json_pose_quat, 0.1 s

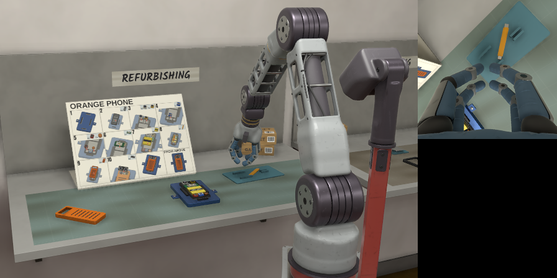R 559 -524 82, 15 -31 -94, -98 10 -19, 9, tips 18 -13 146, 18 11 146, -18 11 146, -18 -12 145. Base. Camera 437 1169 661, 14 -95 -29, -99 -14 1
{"arm": {"position": [0.559, -0.524, 0.082], "rotation": [0.045, 0.648, -0.741, 0.169], "gripper": 0.009, "thumb": [0.018, -0.013, 0.146], "index": [0.018, 0.011, 0.146], "middle": [-0.018, 0.011, 0.146], "ring": [-0.018, -0.012, 0.145]}, "base": [0.000, 0.000, 0.000]}

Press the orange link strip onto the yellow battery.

{"arm": {"position": [0.531, -0.558, 0.071], "rotation": [0.050, 0.599, -0.781, 0.172], "gripper": 0.012, "thumb": [0.018, -0.014, 0.147], "index": [0.018, 0.015, 0.146], "middle": [-0.018, 0.014, 0.146], "ring": [-0.018, -0.014, 0.146]}}
